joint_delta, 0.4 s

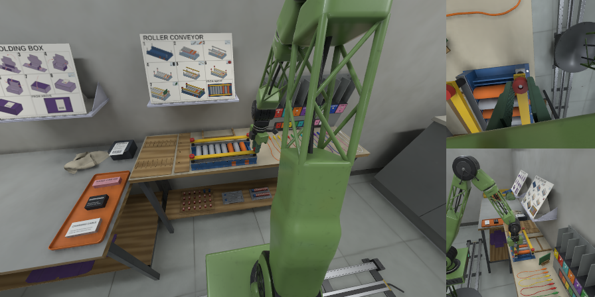R joints 9 21 132 -1 27 -105, 593 -82 79, 0 -1 -100, -99 -13 0, 25. Torso joints 553. Base. Camera 23 182 627, 74 -11 -66, -15 -99 0

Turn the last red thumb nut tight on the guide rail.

R501500501505500881491 B500500500
